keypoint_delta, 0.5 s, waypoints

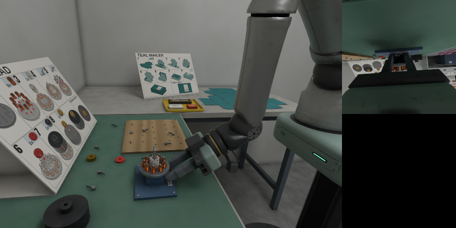R 9 307 402, -83 55 -13, 16 0 -99, 32. Base. Camera 1133, 1 35 94, 100 -4 0

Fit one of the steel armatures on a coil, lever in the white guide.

R496502499501499496499499505
